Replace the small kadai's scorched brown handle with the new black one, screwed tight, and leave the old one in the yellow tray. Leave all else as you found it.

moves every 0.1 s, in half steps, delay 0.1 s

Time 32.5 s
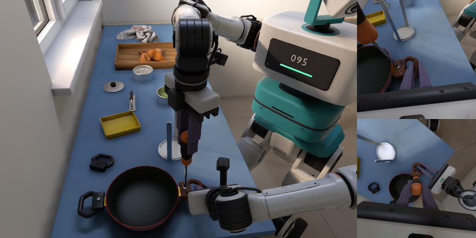C539 R507609356501600500548500412028e509555430 L519656361487571569598500518013e600592326

R500500500500618500500
R500498500500618500500e505484505
R500498500500618500500
R500498500500618500500
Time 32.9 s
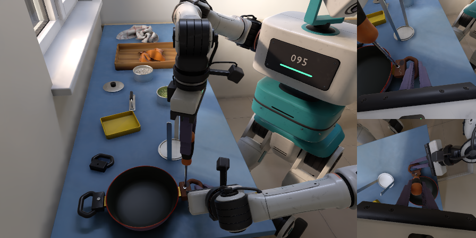C539 R507609356500600500463500407028e510553431 L519656361487571569598500518013e600592326

R500500500498618500500
R500500500498618500500
R500500500500616500500
R500500500500616500500e514482497
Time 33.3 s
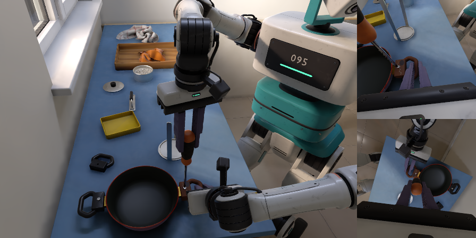C539 R507609356500600499405499470028e510550431 L519656361487571569598500518013e600592326

R500498500500618500500
R500498500500618500500
R500500500500618500500
R500500500500618500500
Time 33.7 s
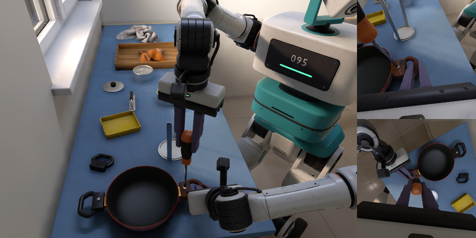C539 R507609356499600500416500555028e513547431 L519656361487571569598500518013e600592326

R500500500500618500500
R500498500500618500500
R500498500500616500500e516482497
R500500500500616500500
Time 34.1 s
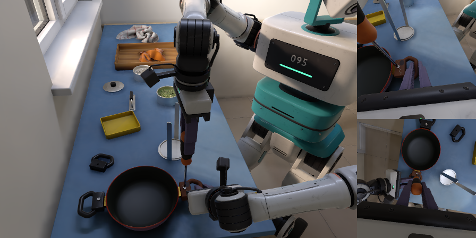C539 R507609356500600500490500600028e515545431 L519656361487571569598500518013e600592326

R500500502500618500500
R500500502500616500500
R500498500500608500500
R500498500500576500500
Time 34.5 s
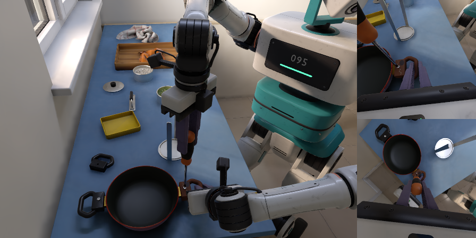C539 R507609356500600500570500571028e518541430 L519656361487571569598500518013e600592326

R500500500500540500500
R500500500500516500500
hold
hold
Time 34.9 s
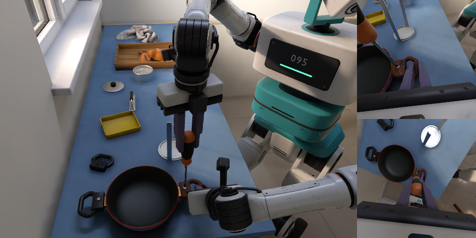C539 R507609356500600500592500540028e519540430 L519656361487571569598500518013e600592326

hold
R500502500
R500506500
R500510502502492500500
R500510502502478500500
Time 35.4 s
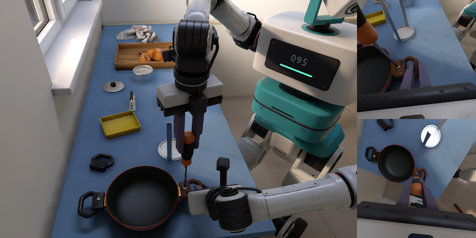C539 R507610356500600501591500541028e519541430 L519656361487571569598500518013e600592326

R500506500500444500500
R500504500500408500500
R500502500500392500500
R500502500500388500500e488510502
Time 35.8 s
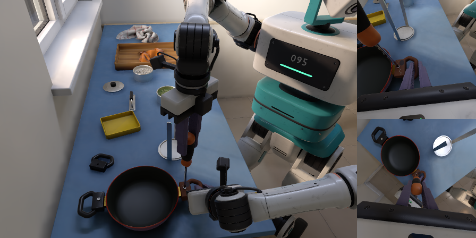C539 R507611356499600501560499580028e517542430 L519656361487571569598500518013e600592326

R498502500500386498500
R498502500500384500500
R500502500500384500500
R500502498500386500500
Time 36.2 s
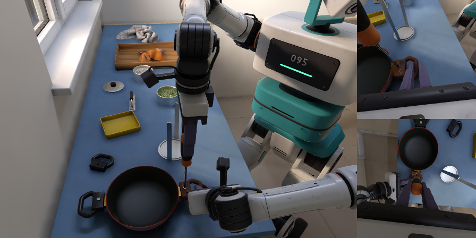C539 R507611356499600501478499598028e515545431 L519656361487571569598500518013e600592326

R498502498500386500500e490510502
R498502498500386500500
R500502500498384500500
R500502500498384500500
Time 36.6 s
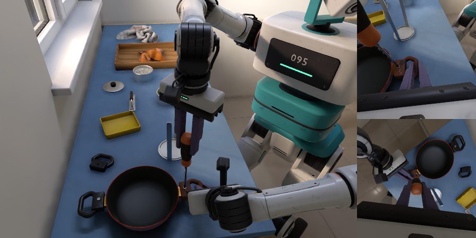C539 R507611356499600500412499547028e512548431 L519656361487571569598500518013e600592326

R498502498500386500500
R500502498500386500500
R500502498498386500500
R500502498498384498500e494508501
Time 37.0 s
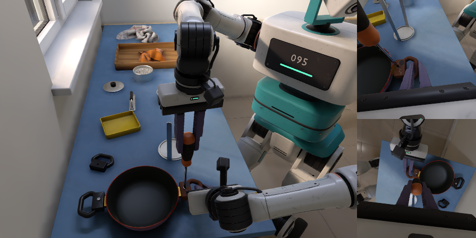C539 R507611356499600500407499463028e510551431 L519656361487571569598500518013e600592326

R500502498500384498500
R502502498500386500500
R502502498498386500500
R500502498498384498500
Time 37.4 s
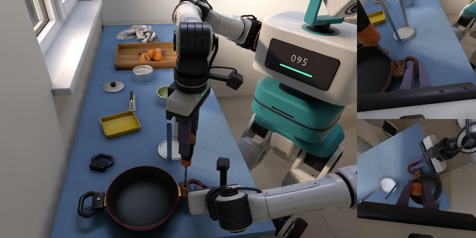C539 R507611356500600500468500405028e509553431 L519656361487571569598500518013e600592326

R500502498500384498500
R500502498500388498500
R502498500498404500500
R502496500498428500500
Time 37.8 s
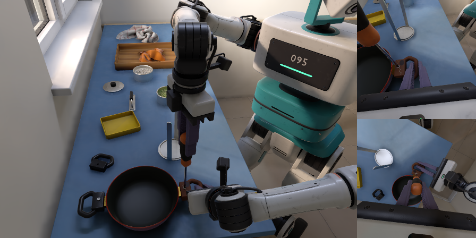C539 R507611356501600500549500413028e508556430 L519656361487571569598500518013e600592326

R500490500500474498500
R502488498500520500500
R502490500500566500500e507484503
R500496500500600500500e505482505
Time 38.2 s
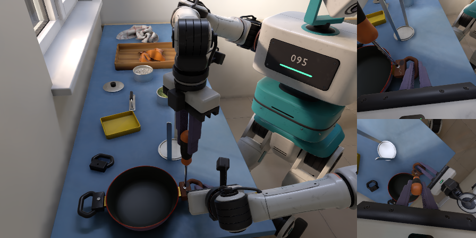C539 R507609356501600500555500417028e509556430 L519656361487571569598500518013e600592326

R498498500500614500500
R500500500500616500500
R500500500498618500500
R500498500498618500500
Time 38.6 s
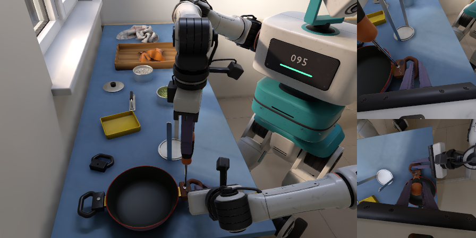C539 R507609356500600499474500404028e509553431 L519656361487571569598500518013e600592326

R500498500500618500500
R500500498500618500500
R500500500500618500500e508484500
R500500502500616500500
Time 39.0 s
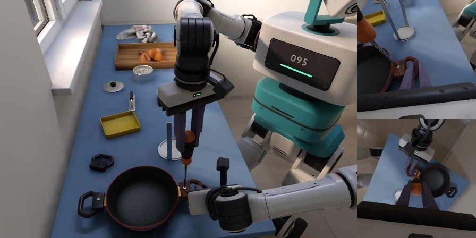C539 R507609356500600499408499460028e510551431 L519656361487571569598500518013e600592326

R500498500500616500500
R500498500500618500500
R500500500500618500500
R500500500500618500500e515482501
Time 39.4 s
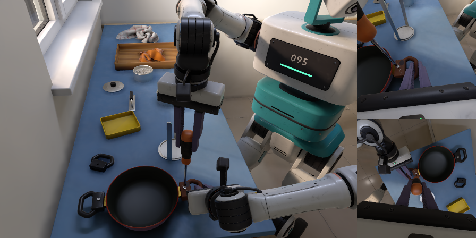C539 R507609356499600500411499545028e512548431 L519656361487571569598500518013e600592326

R500498500500618500500
R500498500500618500500
R500500500500616502500
R500500500500616502500
